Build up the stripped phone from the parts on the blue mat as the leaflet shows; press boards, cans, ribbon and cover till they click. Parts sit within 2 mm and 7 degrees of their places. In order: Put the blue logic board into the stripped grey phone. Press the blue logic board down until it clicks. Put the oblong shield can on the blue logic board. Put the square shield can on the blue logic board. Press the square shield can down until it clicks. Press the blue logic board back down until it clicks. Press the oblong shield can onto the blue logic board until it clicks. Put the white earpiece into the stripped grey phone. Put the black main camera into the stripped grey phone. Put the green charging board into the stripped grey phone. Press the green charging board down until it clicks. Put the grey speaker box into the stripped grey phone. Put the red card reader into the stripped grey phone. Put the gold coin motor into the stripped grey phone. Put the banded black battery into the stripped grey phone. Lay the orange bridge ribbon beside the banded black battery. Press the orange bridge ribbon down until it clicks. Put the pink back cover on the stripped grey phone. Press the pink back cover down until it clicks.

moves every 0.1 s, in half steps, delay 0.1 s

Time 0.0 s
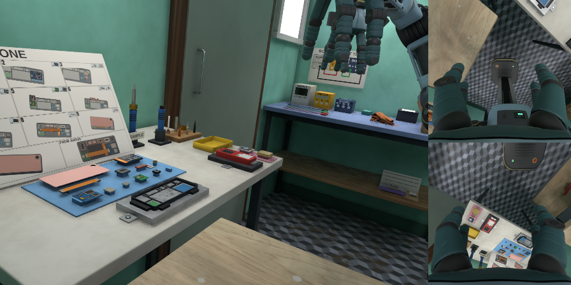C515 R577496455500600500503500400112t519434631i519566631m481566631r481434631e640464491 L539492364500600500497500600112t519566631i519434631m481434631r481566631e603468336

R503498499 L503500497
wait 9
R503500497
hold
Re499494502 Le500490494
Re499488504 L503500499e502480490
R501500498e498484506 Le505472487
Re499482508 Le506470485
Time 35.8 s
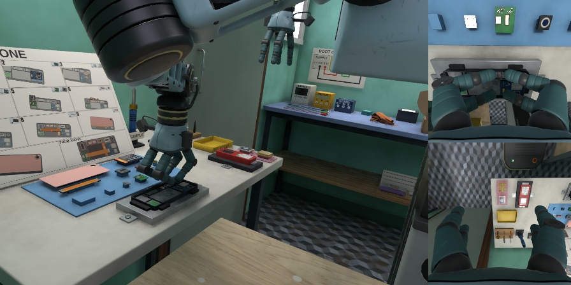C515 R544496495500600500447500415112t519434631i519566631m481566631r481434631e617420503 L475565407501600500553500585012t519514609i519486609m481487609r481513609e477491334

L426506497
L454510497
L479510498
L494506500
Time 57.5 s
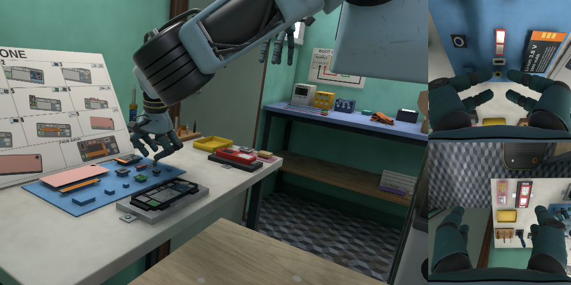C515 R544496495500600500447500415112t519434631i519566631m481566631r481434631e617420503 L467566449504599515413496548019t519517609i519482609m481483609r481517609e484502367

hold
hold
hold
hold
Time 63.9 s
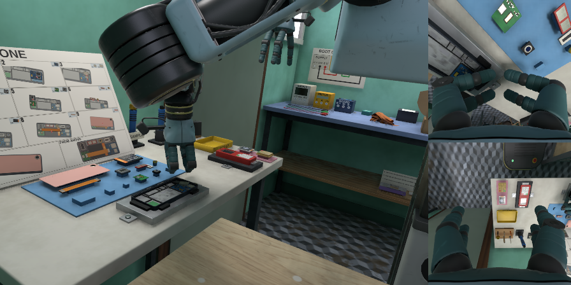C515 R544496495500600500447500415112t519434631i519566631m481566631r481434631e617420503 L486565421508600504482497598011t519513609i519487609m481486609r481514609e480499343

L534506451496544500500
L520508471498526499500
L510508485
L503504493500504500500
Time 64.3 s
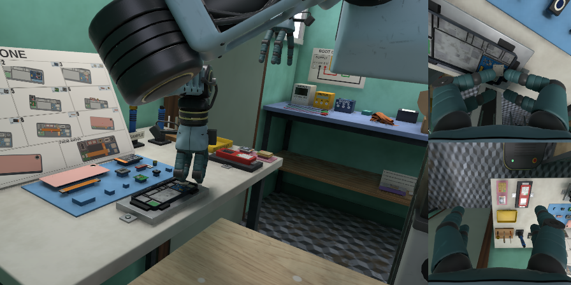C515 R544496495500600500447500415112t519434631i519566631m481566631r481434631e617420503 L493566411507600500513500599011t519513609i519487609m481487609r481513609e481498336

hold
hold
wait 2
L503498497503506499500
L504498495507514498500
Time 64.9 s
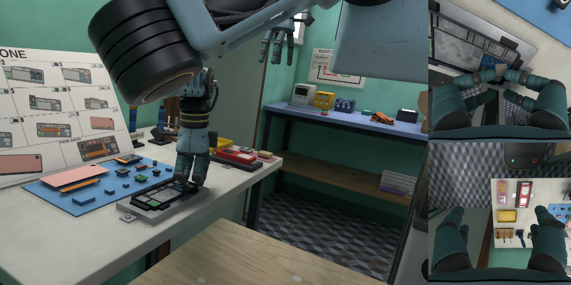C515 R544496495500600500447500415112t519434631i519566631m481566631r481434631e617420503 L493566411507600499514500599011t519513609i519487609m481487609r481513609e481498336

L506498491512524498500
L507498488516532498500
L506498485519536495500
L506498485520538493500
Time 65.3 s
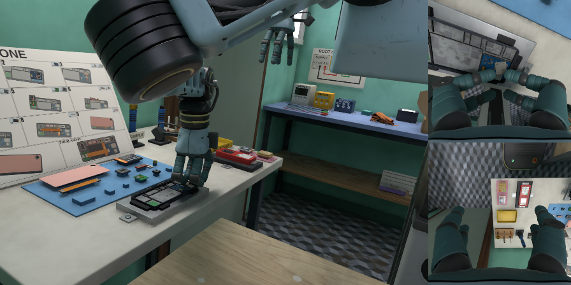C515 R544496495500600500447500415112t519434631i519566631m481566631r481434631e617420503 L494566410508600504526494596011t519513609i519487609m481487609r481513609e481496333

L505498487518536492500
L506498490514532492500
L506500491510524495500
L503506493506514496500
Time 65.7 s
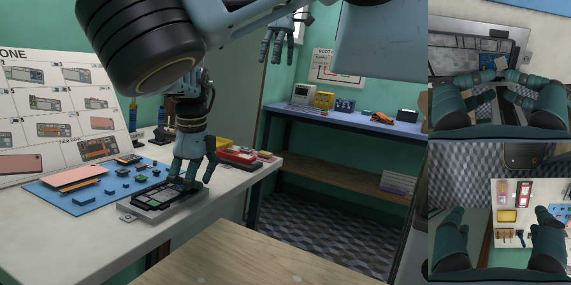C515 R544496495500600500447500415112t519434631i519566631m481566631r481434631e617420503 L495566408514598512545482587011t519513609i519487609m481487609r481513609e481494327

L501512496
L501516498501502498500
L503518499
L503518499
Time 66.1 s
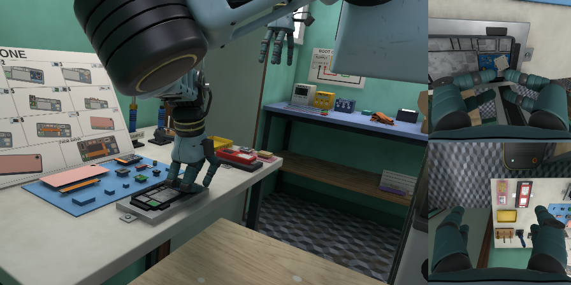C515 R544496495500600500447500415112t519434631i519566631m481566631r481434631e617420503 L495568407517598514550479584010t519513609i519488609m481487609r481513609e482494326

L503518499
L501520498i500498503
Li500497504
Li500496505
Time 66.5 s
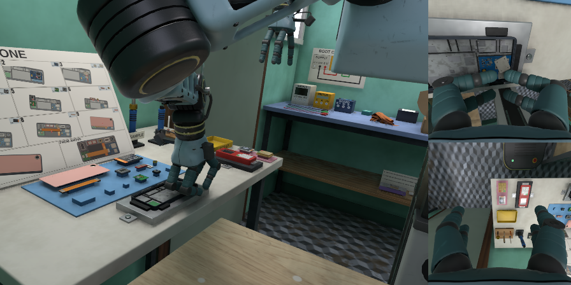C515 R544496495500600500447500415112t519434631i519566631m481566631r481434631e617420503 L495569407516598515551479584008t519513607i519489606m481487609r481513609e482494326

hold
Lt500500503i500495506
Li500494507
Li500493507
L501508496i500493508
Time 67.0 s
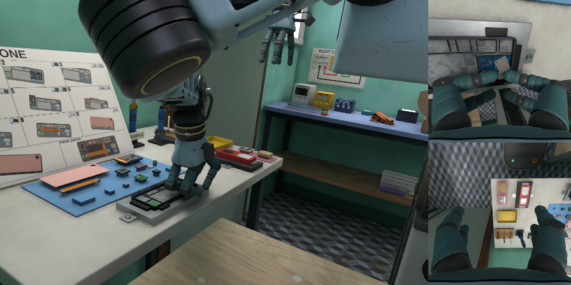C515 R544496495500600500447500415112t519434631i519566631m481566631r481434631e617420503 L495569408515598515551479584008t519513608i519489606m481487609r481513609e482494326

L501500496t500501504
L501494496i500492509
L501492496t500502503
L501490496i500491507
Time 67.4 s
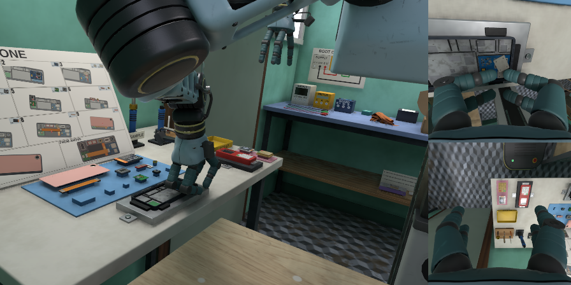C515 R544496495500600500447500415112t519434631i519566631m481566631r481434631e617420503 L495568408516598515551479584010t519513611i519488610m481487609r481513609e482494326

L501488496t500500498i500492505
L501490498497496501500
L499492502495490502500i500495502
L498494506491478505500i500498500
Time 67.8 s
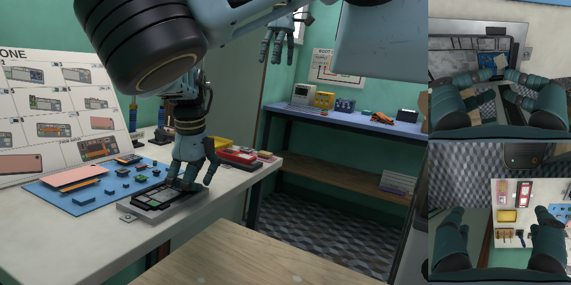C515 R544496495500600500447500415112t519434631i519566631m481566631r481434631e617420503 L495566407516598514550480584016t519513610i519482614m481487609r481513609e481493326

L496498509486468508500i500504497
L497500514484460509500i500506495
L497500514480458507500
L497500514481458505500
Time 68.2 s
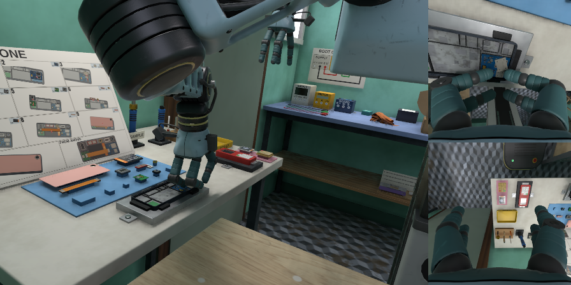C515 R544496495500600500447500415112t519434631i519566631m481566631r481434631e617420503 L494566409510599508533489594013t519513609i519484611m481487609r481513609e481495329

L496500511481462505500
L497500507488472504500i500501499
L499500504
L500500500497496501500
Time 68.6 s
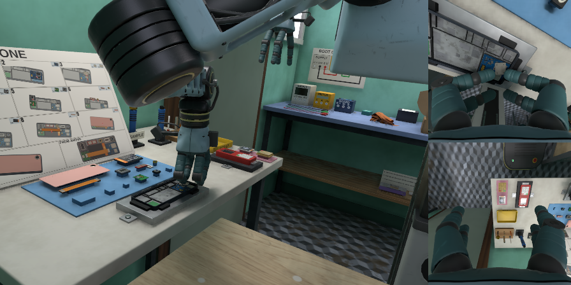C515 R544496495500600500447500415112t519434631i519566631m481566631r481434631e617420503 L494566411507600500513499599011t519513609i519486609m481487609r481513609e481498336

hold
hold
hold
L503504499
L503508499
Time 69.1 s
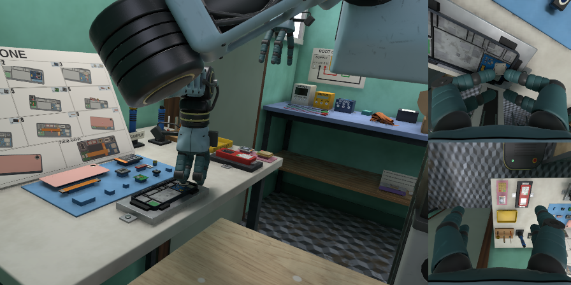C515 R544496495500600500447500415112t519434631i519566631m481566631r481434631e617420503 L493566411506600499513500599011t519513609i519486609m481487609r481513609e481498337

L503510499
L503508499
hold
hold
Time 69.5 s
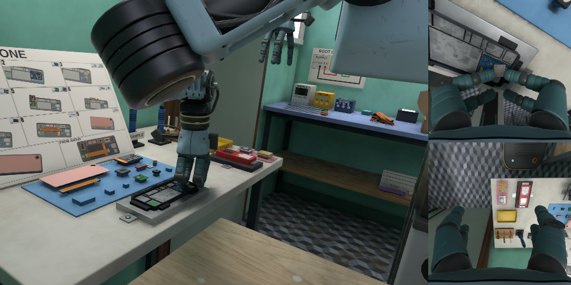C515 R544496495500600500447500415112t519434631i519566631m481566631r481434631e617420503 L494568411506600499513500599010t519513609i519486609m481487609r481513609e481499337

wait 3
Lt500495500i500505500m500505500r500495500
hold
Lt500495500i500505500m500505500r500495500
Lt500501500i500501500m500505500r500495500
Lt500500499m500505500r500495500
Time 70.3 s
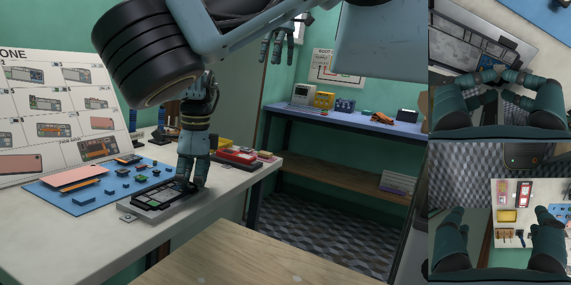C515 R544496495500600500447500415112t519434631i519566631m481566631r481434631e617420503 L494567411506600499513500599006t519510610i519488610m481491609r481509609e481499337

Lt500497498i500504497m500502498r500498498
Lt500495497i500505496m500503496r500497496
L501500498i500506496
hold
L501498498r500498498
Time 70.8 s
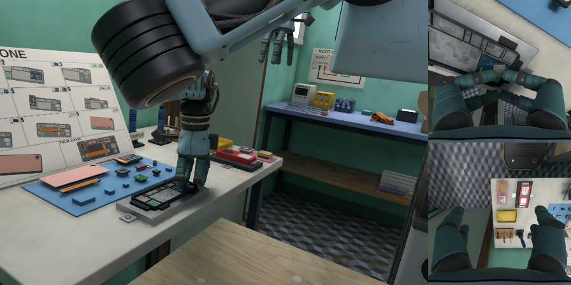C515 R544496495500600500447500415112t519434631i519566631m481566631r481434631e617420503 L494568411506600499513500599006t519510609i519488609m481494608r481506608e481499337

L501496498
L501494498
L501494498500494500500
L502494501500480500500
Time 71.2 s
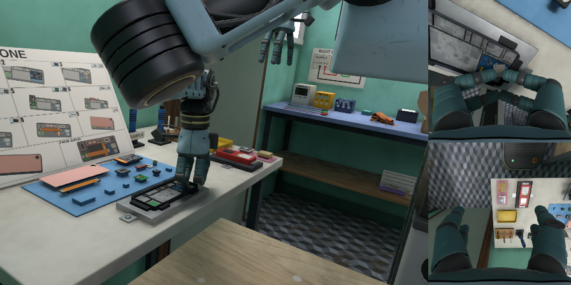C515 R544496495500600500447500415112t519434631i519566631m481566631r481434631e617420503 L494567411506600499513500599006t519510609i519488610m481494607r481506607e481499337

L500496504500460500500
L500498511500436500500
L497498514500416500500
L496498516502402501500
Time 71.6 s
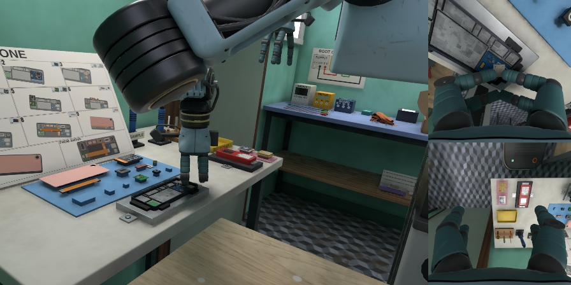C515 R544496495500600500447500415112t519434631i519566631m481566631r481434631e617420503 L493566413506600501479500598006t519510609i519488610m481494607r481506607e482500337

L494498515502398501500
L493498512502400501500
L490498509500412500500
L491498505500430500500
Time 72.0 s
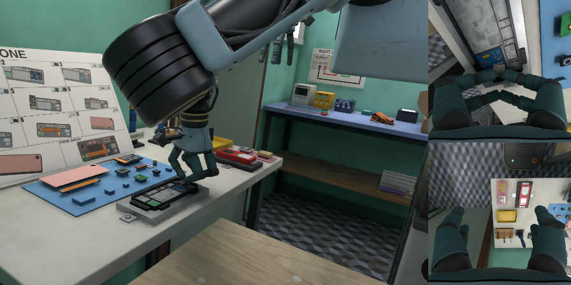C515 R544496495500600500447500415112t519434631i519566631m481566631r481434631e617420503 L492566415504600505428500570006t519510609i519488610m481494607r481506607e485504337

L494500504500452500500
hold
hold
hold
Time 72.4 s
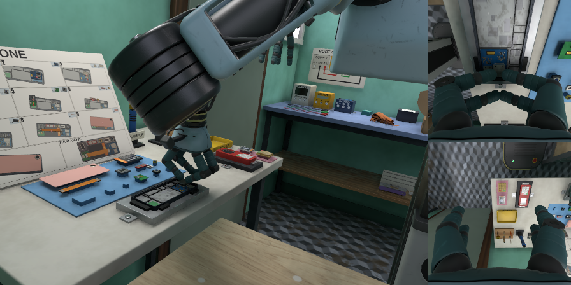C515 R544496495500600500447500415112t519434631i519566631m481566631r481434631e617420503 L491566416503600506415500553006t519510609i519488610m481494607r481506607e486505337

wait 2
L501502498500498500500
L502506501
L502508501
hold
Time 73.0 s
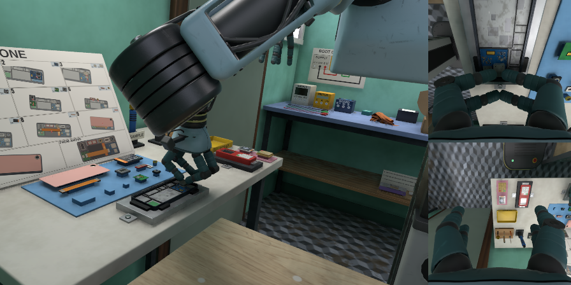C515 R544496495500600500447500415112t519434631i519566631m481566631r481434631e617420503 L491567416503600506415500553006t519510609i519488610m481494607r481506607e486505337

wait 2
Lt500497498i500505497m500502499r500498499
Lt500499500i500502499m500501500r500499500
Lt500501500i500499500m500499500r500501500
Lt500504500i500496500m500497500r500503500
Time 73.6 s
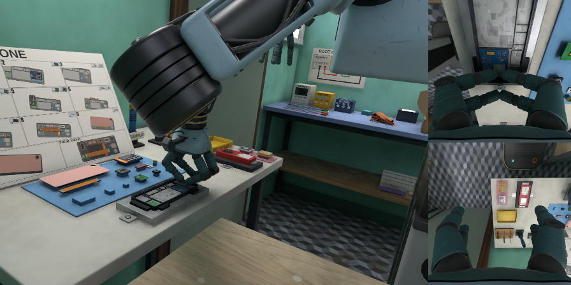C515 R544496495500600500447500415112t519434631i519566631m481566631r481434631e617420503 L491567416503600506415500553006t519510610i519488610m481494608r481507608e486505337

Lt500505500i500495500m500496500r500504500
Lt500503500i500498500m500494500r500505500
Lm500495501r500505501
hold
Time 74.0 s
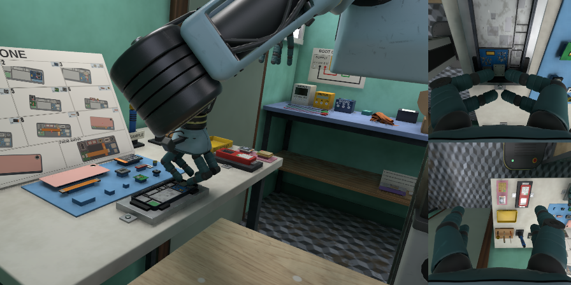C515 R544496495500600500447500415112t519434631i519566631m481566631r481434631e617420503 L491567416503600506415500553014t519514610i519485610m481489608r481511608e486505337

L501498498
hold
L501496498
L501492498
L501490498
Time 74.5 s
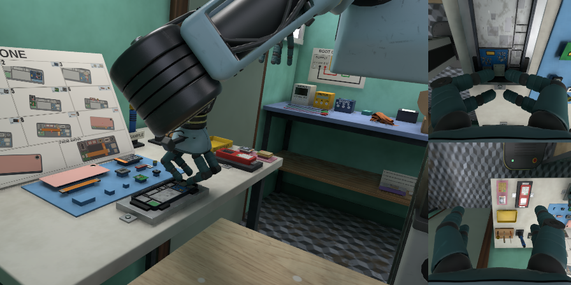C515 R544496495500600500447500415112t519434631i519566631m481566631r481434631e617420503 L491567416503600506415500553013t519514610i519485610m481487609r481514609e486505337

L501490498
L501492498502498501500i500501499
L497494501503498503500
L493498506506500507500
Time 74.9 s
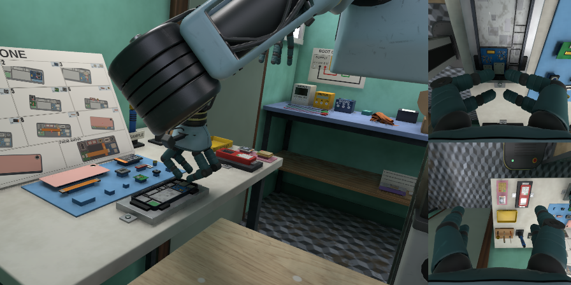C515 R544496495500600500447500415112t519434631i519566631m481566631r481434631e617420503 L491566416503600506415499552013t519514610i519486609m481487609r481514609e486505337

L491500507505500509500
L491500507505500509500
hold
L497500501503500503500
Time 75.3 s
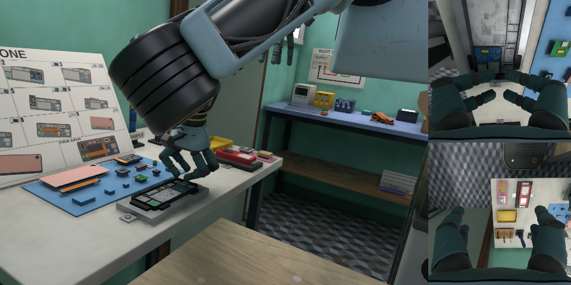C515 R544496495500600500447500415112t519434631i519566631m481566631r481434631e617420503 L489566418499600509415494552012t519514610i519486609m481487609r481514609e486505337

hold
hold
hold
L503506499
L503514499
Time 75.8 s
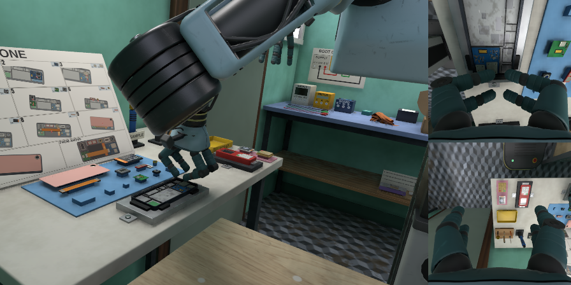C515 R544496495500600500447500415112t519434631i519566631m481566631r481434631e617420503 L489566418498599510415493552012t519514610i519486609m481487609r481514609e486505336

L503518499
L501518498
L499516497i500499501
L499518497i500498503
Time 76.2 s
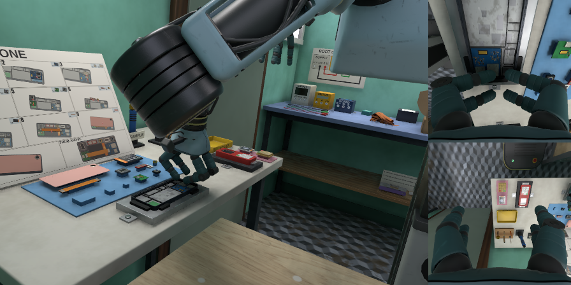C515 R544496495500600500447500415112t519434631i519566631m481566631r481434631e617420503 L489568418498599510415493552011t519514610i519487607m481487609r481514609e487506337

Li500497505
Li500496506
Li500495508
hold
L496504499i500494509
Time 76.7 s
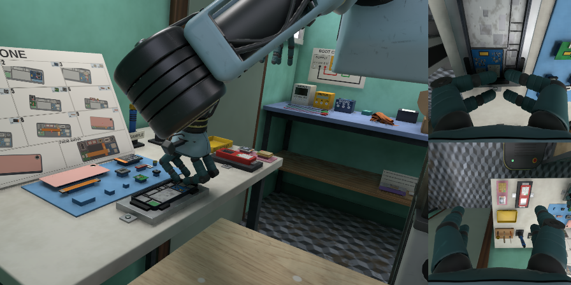C515 R544496495500600500447500415112t519434631i519566631m481566631r481434631e617420503 L490569418497600509415493552009t519514609i519489604m481487609r481514609e487506337

L496498499i500493510
L496492499i500492511
L498490499
L501488498i500493508
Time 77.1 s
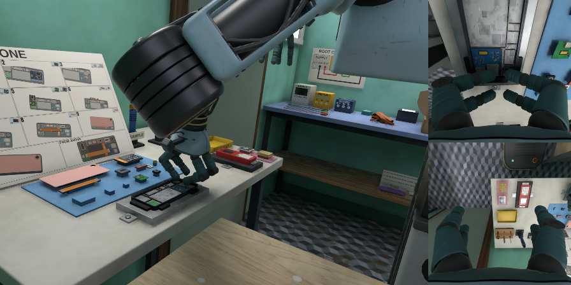C515 R544496495500600500447500415112t519434631i519566631m481566631r481434631e617420503 L489568418497600509415493552011t519514609i519487609m481487609r481514609e486506337

L501488496i500493506
L501490496
L501492496i500496502
Li500498500
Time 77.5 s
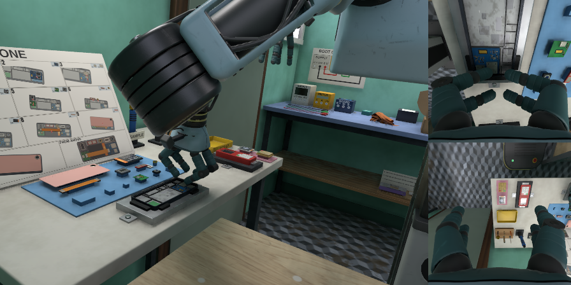C515 R544496495500600500447500415112t519434631i519566631m481566631r481434631e617420503 L489566418498599510415493552017t519514609i519481615m481487609r481514609e486505336

Li500503496
Li500505495
Li500505495
hold
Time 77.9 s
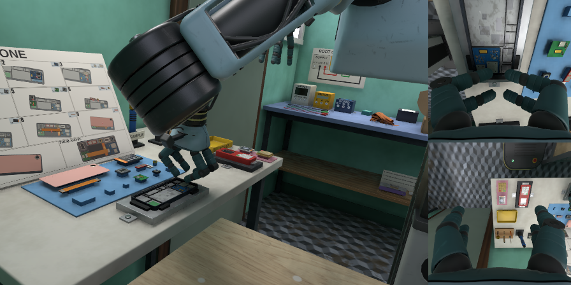C515 R544496495500600500447500415112t519434631i519566631m481566631r481434631e617420503 L489565418498599510415493552013t519514609i519485611m481487609r481514609e486505336

L500500500t500502500i500500498m500497501r500502501
L494498510
L484496524500498500500m500498500r500502500
L469496540m500499500
L457498554501496498500
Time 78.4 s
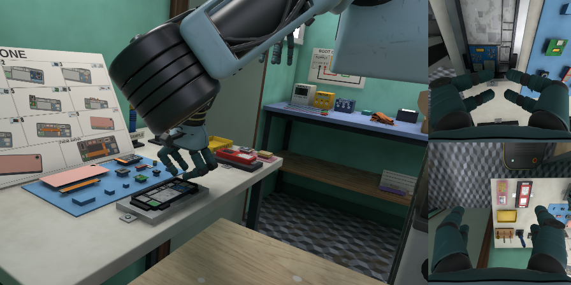C515 R544496495500600500447500415112t519434631i519566631m481566631r481434631e617420503 L487565420498600510414493551016t519516609i519485609m481484609r481515609e485505340

L448498568501496498500
L441498578501496498500
L435498582501494498500
L435498582501494498500
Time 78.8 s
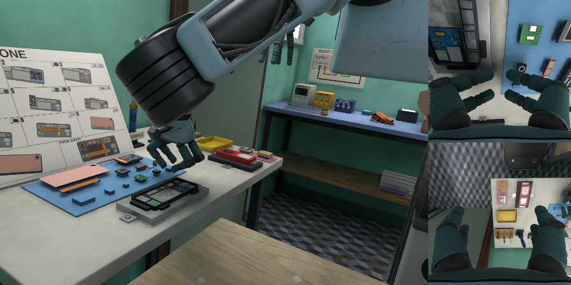C515 R544496495500600500447500415112t519434631i519566631m481566631r481434631e617420503 L479565430499600509413495550016t519516609i519484609m481484609r481516609e484505349

L440498575501496498500
L451498565501496498500
L465502544
L479508526
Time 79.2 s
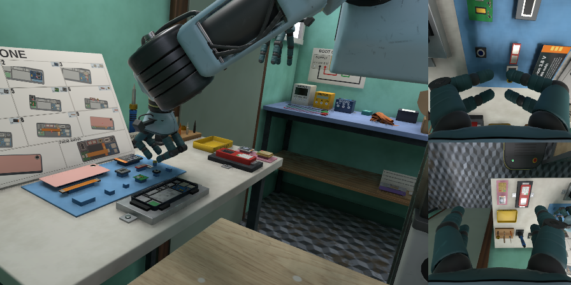C515 R544496495500600500447500415112t519434631i519566631m481566631r481434631e617420503 L469565444501600509412497547016t519516609i519484609m481484609r481516609e484503364

L489510511
hold
hold
L501500498
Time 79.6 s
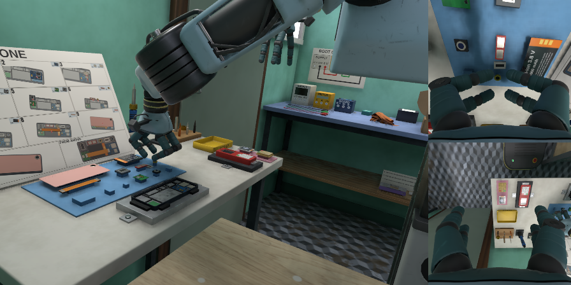C515 R544496495500600500447500415112t519434631i519566631m481566631r481434631e617420503 L466567448501600509412497547016t519516609i519484609m481484609r481516609e485502369

hold
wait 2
L501508498
L503516499
L503520499
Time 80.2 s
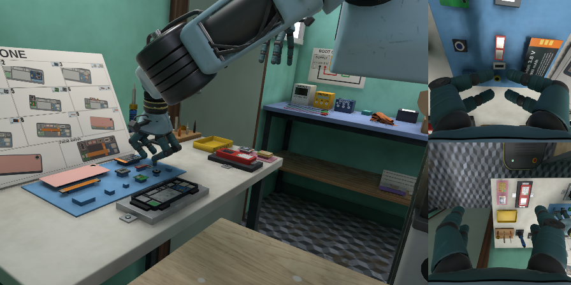C515 R544496495500600500447500415112t519434631i519566631m481566631r481434631e617420503 L466568448501600509412496546016t519516609i519484609m481484609r481516609e485502369

L501520498
L501516496
L501512496
hold
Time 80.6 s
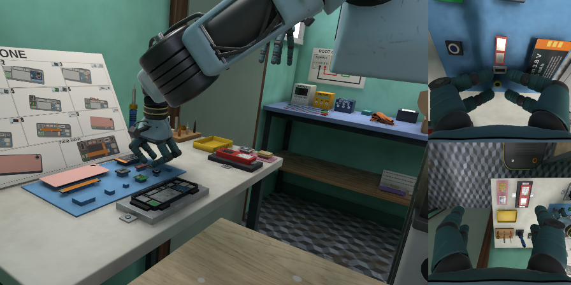C515 R544496495500600500447500415112t519434631i519566631m481566631r481434631e617420503 L466571448501600509412497547016t519516609i519484609m481484609r481516609e486503370

hold
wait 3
Lt500495500i500505500m500505500r500495500
hold
Lt500495500i500505500m500505500
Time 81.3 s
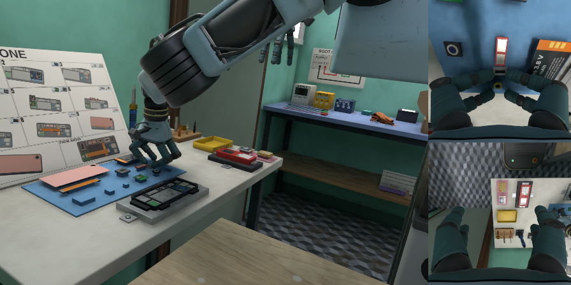C515 R544496495500600500447500415112t519434631i519566631m481566631r481434631e617420503 L466571448501600509412496547010t519513609i519487609m481487609r481513609e486503370

Lt500501500i500499500m500505500r500495500
Lm500505500r500495500
Lm500505500r500495500
Lm500505500r500495500
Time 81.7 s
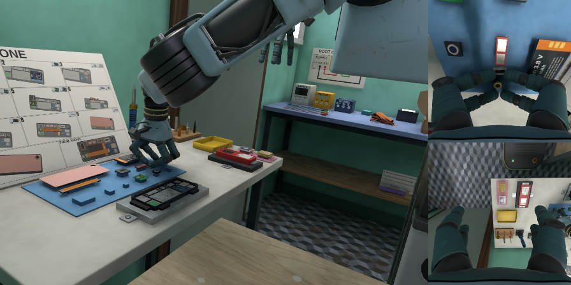C515 R544496495500600500447500415112t519434631i519566631m481566631r481434631e617420503 L466571448501600509412496547010t519514609i519487609m481492609r481508609e486503370

Lt500498499i500502500m500501499r500499499
Lt500496498i500505498m500503497r500497497
Li500506497m500504496r500497496
L501496498t500496498
L501492498
L499482497r500497498
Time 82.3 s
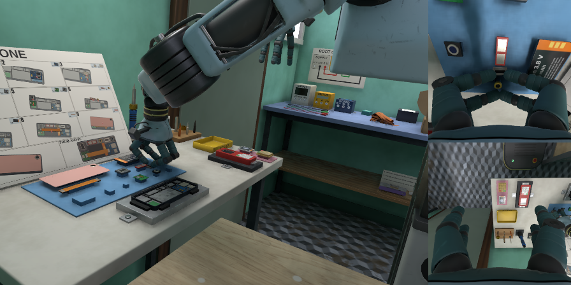C515 R544496495500600500447500415112t519434631i519566631m481566631r481434631e617420503 L466571448501600509412496547010t519513609i519487609m481494608r481506608e486503370

L500472496
L505464487500512500500
L515462474500530500500
L523468453500554500500
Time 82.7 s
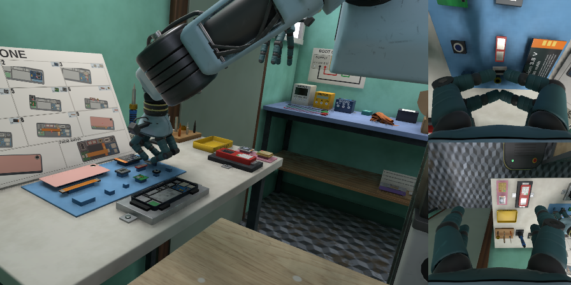C515 R544496495500600500447500415112t519434631i519566631m481566631r481434631e617420503 L466567447501600509413496550010t519513609i519487609m481494608r481506608e484502367

L533482433500576500500
L538492420500592500500
L540498415499598497500
L543500414499600497500
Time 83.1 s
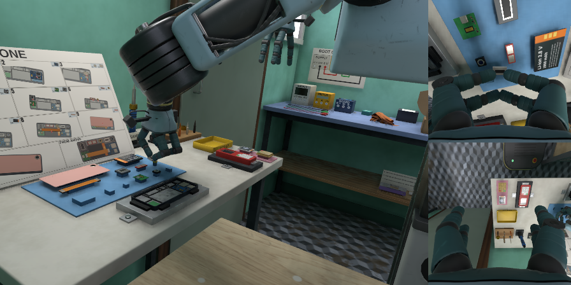C515 R544496495500600500447500415112t519434631i519566631m481566631r481434631e617420503 L471564438503600509437495578010t519513609i519487609m481494608r481506608e482501358

L543500414499600497500
L543502414498602499500
L543502414498602499500
L541500417498596499500
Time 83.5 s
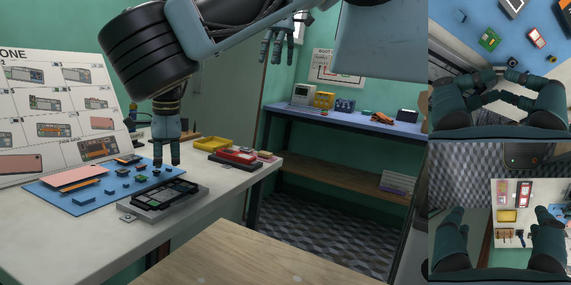C515 R544496495500600500447500415112t519434631i519566631m481566631r481434631e617420503 L478563424508600505492496600010t519513609i519487609m481494608r481506608e479498345

L537500427499586497500
L530504441499568497500
L521510459499546497500
L511512477498526499500
